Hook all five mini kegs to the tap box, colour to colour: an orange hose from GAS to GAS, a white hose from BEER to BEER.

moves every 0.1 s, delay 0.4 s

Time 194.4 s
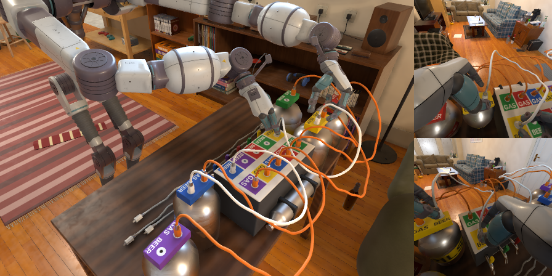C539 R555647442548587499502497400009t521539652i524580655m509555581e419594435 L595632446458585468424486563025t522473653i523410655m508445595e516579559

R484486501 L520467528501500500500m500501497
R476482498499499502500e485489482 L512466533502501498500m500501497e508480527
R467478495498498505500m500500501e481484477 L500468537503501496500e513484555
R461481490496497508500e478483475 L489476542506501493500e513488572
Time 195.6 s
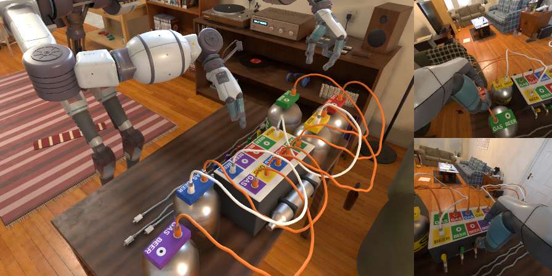C539 R520633433527596491515486402024t521528653i522589655m509554593e397581414 L594606487478597486423491564024t522473653i522412655m508446593e522561606

R464512480492494517500e485490490 L473516533513502488500
R465512480492494517500e486490492 L474518531513502487500
R466514481493494517500e486491492 L475522530514502487500
R466514480492494517500e487492493 L477525528514501487500
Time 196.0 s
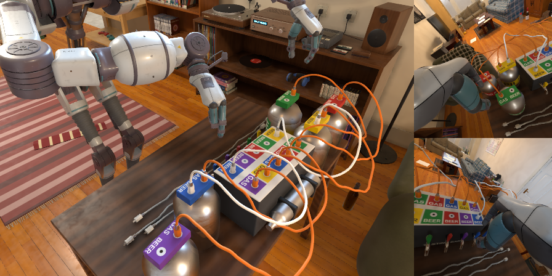C539 R502636425505598481529481406024t521528653i522589655m509554593e389576408 L582609504497600504423495564024t522473653i522412655m508446593e519558624

R466517481492494518500e489494494 L478531526513501488500
R467517481492494517500e488494494 L480534523513501487500
R467517480492494517500e488495494 L482538520513501487500
R466521480492493517500e489497495 L485543516513500487500
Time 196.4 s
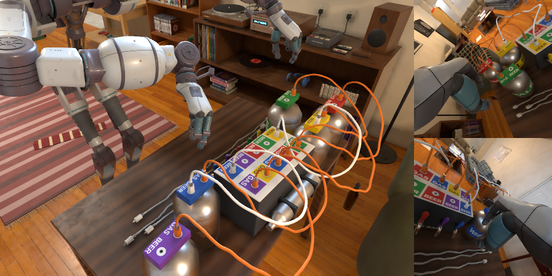C539 R486641417484594470542479411024t521528653i522589655m509554593e383572405 L573617518516596522424498565024t522473653i522412655m508446593e515559634

R465522479492494517500e488498495 L488546512513500487500
R465524478492494516500e488500495 L492551508513501487500
R464528478493494516500e489502496 L495555504514501487500
R465531478493494516500e489505496 L498556500513500487500
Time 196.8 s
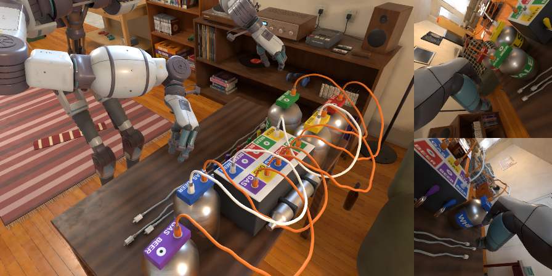C539 R469649407463582456556482419024t521528653i522589655m509554593e378570403 L566634528536585539425502566024t521473653i522412655m508446593e515563637

R467532478493495515500e492506498 L501554496511500487500
R470535482494496513500e496511499 L502553494510500489500
R476534485494496510500e498512500 L504547493508500491500
R482532490496497508500e500514501 L504539494505500494500
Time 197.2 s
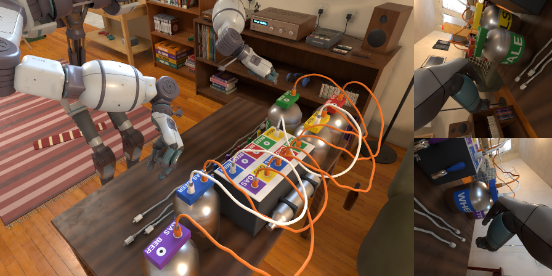C539 R456658399452569445566487426024t521528653i522589655m509554593e372571401 L565652530550570551426504567024t521473653i522412655m508446593e518571627

R488528493497498505500e502513503 L504531496502500495500
R493523495 L502526498
R496519498 L502520498
R498513499500500500500 L501513498501501500500
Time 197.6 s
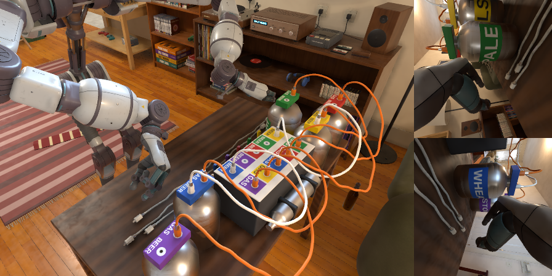C539 R444673392445555437572493430024t521528653i522589655m509554593e371576401 L567673528558556559426507567024t521473653i522412655m508446593e519582613

R499506500
L500501500500500500500
hold
hold
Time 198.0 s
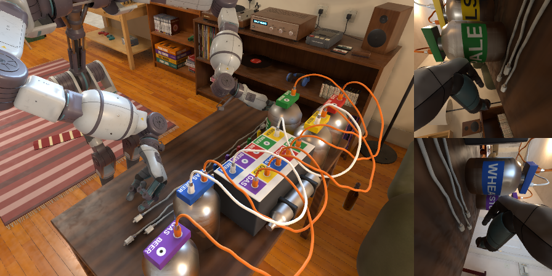C539 R443680391445554437572493431024t521528653i522589655m509554593e372580402 L568680527560554559427507568024t521473653i522412655m508446593e519586608

hold
R502515498t500502500i500497500 L503515498500499500500t500498500i500502500
R503528497501499500500t501505500i501494500e507515505 L506528496500498501500t500495500i501505500
R502533497i501494500e508517506 L505534497t500492500
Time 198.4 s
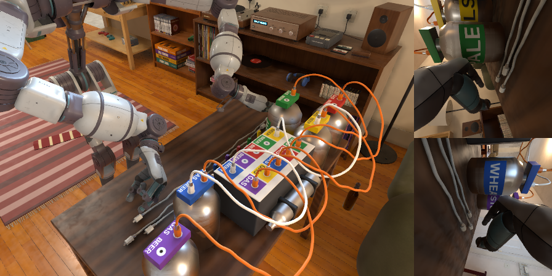C539 R442680391445554437572493431024t521528653i522589655m509554593e372581402 L568680527560554559427507568024t521473653i522412655m508446593e519586608

R502525498t500504500i501494500e506513505 L503525497t500496500i501505500
R500518501t500503500i500495500 L500518500t500496500i500504500
R499514501t500503500 L498514501500500500500t500497500i500504500
R499510500t500503500 L499510500t500497499i500503499
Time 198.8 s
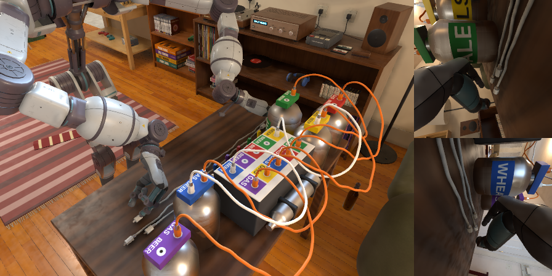C539 R443689390445554437572493431018t522531653i523584655m509554593e374585404 L569689526558555560425507566017t522468653i523416655m508446593e518591604

R500509500t500501500i501497499 L500509500t501485496i502515496m500500497
R500507500t500508498i501490497m500500498 L500507500t500499500i500501500m500500499
Rt503515496i503484495m500499496 L500504500t502491498i501508498m500500499
Rt504517496i503483495 Lt503483495i503516495m500500496
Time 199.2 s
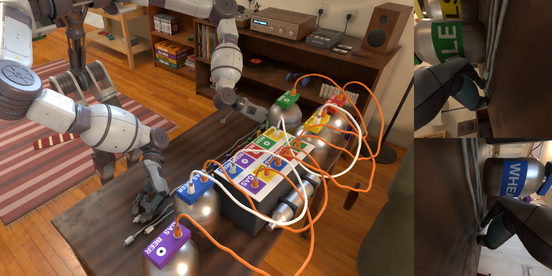C539 R443695390445554437572493431012t521535653i523579655m509554593e375590405 L569695526558555560425507566010t521463653i523421654m508446593e518595601

Rt502509498i502487497m500500496 Lt503481494i503518493
Rt502505499i502490497m500500496 Lt503485496i503516495m500500496
Rt502506498i502488496m500500496 Lt503487496i503515495m500500496
Rt503514495i503482493m500500496 Lt503485495i503517494m500500496
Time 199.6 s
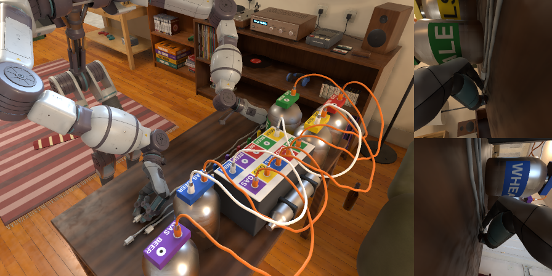C539 R443696390445554436572492431001t520543651i524574654m509554589e376590405 L569696526558554560425507566001t520457651i524426653m509446590e517596601

Rt503515495i504480493m500500496 Lt503484495i503518494m500500496
Rt503516495i504479492m500500496 Lt503483494i503519493m500500496
Lm500500496
R499502501t503516495m500501498 L500501500
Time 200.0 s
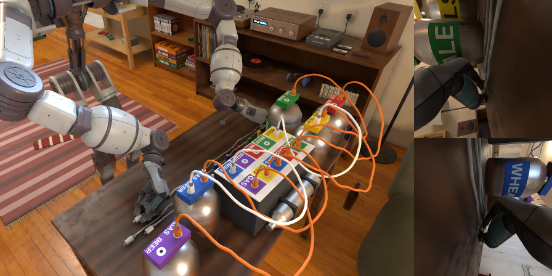C539 R443696390445554436572492432001t520543651i524573654m509554584e376590405 L569696526558554560425507566000t520456651i524426653m509445585e517596601

R499499501i503479492m500501498 L500498500i503519493m500499498
R500495500 L500494500
R500489500 L500489500t503486496i503517494m500499499e502491502
R500483500t502512497i502486496m500501499e499487497 L500483501t502492498i502510497e503488503
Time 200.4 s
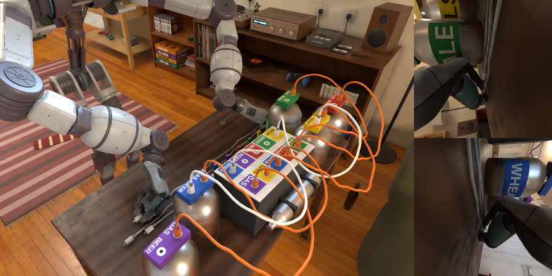C539 R443696390446554436572492432000t521543651i525573654m509554580e376590405 L569696526558554560425507566000t520456651i524426654m509445580e517596601

R499482501t501505499i501492498 L500481501t502495499i501507498
R500487500 L500487500
Rt502507498
Lt501493498
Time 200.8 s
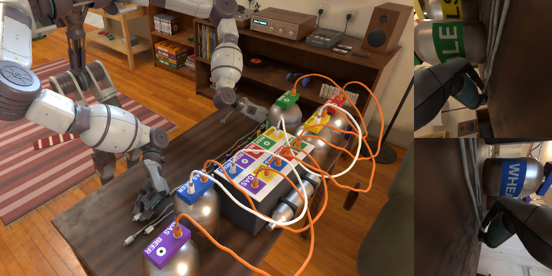C539 R443692390445555436573493432002t520542652i524572654m509555579e375587404 L569692526558555560425507566001t520457652i524427653m509444579e518593602

R500501500
hold
hold
R499500501 L500500501
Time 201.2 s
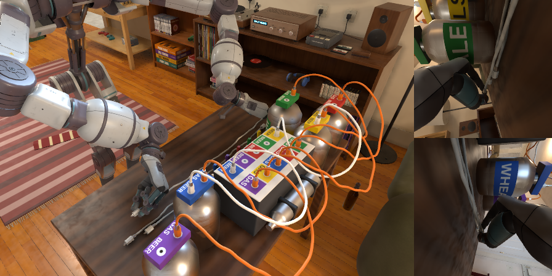C539 R443688390445555437573493432003t521541652i524572654m509556578e374585403 L569688526558555560425506566002t521458652i524427654m509444579e518591604

L500500501
hold
hold
hold
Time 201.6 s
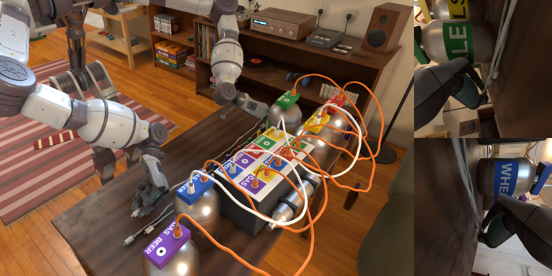C539 R443688390445555437573493432003t521541652i524572654m509556578e374585403 L569688526558555560425507566002t521458652i524427654m509444579e518591604

R501491504t501512497i502488496 L495490502t501490497i502511497
R503480508t501513497i502487496 L491479504499499500500t501489497
R506470511502501499500e499483496 L487468506497497500500e501485514
R506467513504502497500e497480496 L484465508496495500500t502485496i502514495e501484515
R509461514507503495500t502514496i502485495e493478494 L483458508493492500500t502482494i502518493e501484517
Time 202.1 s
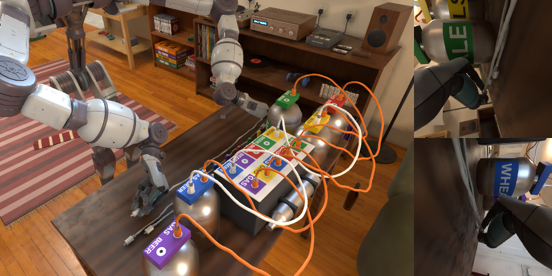C539 R443688390445555437573493431003t521541652i524572654m509556578e374585403 L569687526558555560425506566002t521458652i524427654m509444579e519591605

R511457514509503494500t502513496i502487495e489478493 L483453507490488501500t502479493i503521492e500484517
R513455513510504493500t503516495i503484494e488478493 L483451507488486501500t503477491i504523490e499485516
R514454512511505492500t503519494i503481493e488479494 L485449505487485501500t504474490i505526489e499485513
R514457510511505492500t504522492i504478491e488481495 L487452505487484501500t505472489i505527488e500487510
